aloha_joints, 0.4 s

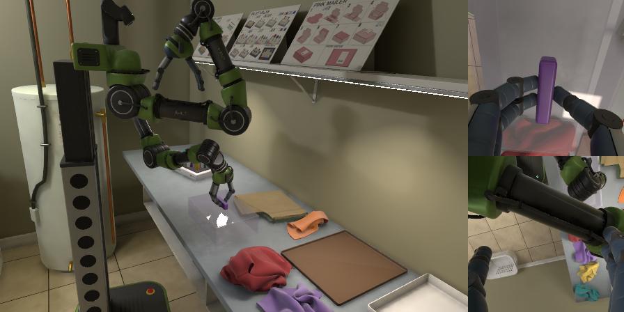R joints 29 79 128 20 115 -14, 233 -344 1479, 0 0 -100, 100 0 0, 126, tips 0 -75 146, 12 74 147, -12 74 147. L joints -62 34 80 -38 -97 -119, 423 -272 1004, 0 0 -100, 99 17 0, 12, tips 0 14 145, 12 -15 146, -12 -15 146. Torso joints 674. Base. Camera 45 -1362 1590, 34 88 -32, 94 -34 5
[-1.076, 0.591, 1.395, -0.659, -1.686, -2.074, 0.09, 0.000, 0.014, 0.145, 0.012, -0.015, 0.146, -0.012, -0.015, 0.146, 0.498, 1.383, 2.241, 0.345, 2.000, -0.245, 1.00, 0.000, -0.075, 0.146, 0.012, 0.074, 0.147, -0.012, 0.074, 0.147, 0.674, 0.000, 0.000, 0.000]

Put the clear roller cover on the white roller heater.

[-0.994, 0.538, 1.684, -0.665, -1.854, -2.258, 0.00, 0.000, -0.010, 0.132, 0.012, 0.004, 0.138, -0.012, 0.005, 0.137, 0.497, 1.383, 2.241, 0.345, 1.999, -0.244, 1.00, 0.000, -0.075, 0.146, 0.012, 0.074, 0.147, -0.012, 0.074, 0.147, 0.674, 0.000, 0.000, 0.000]
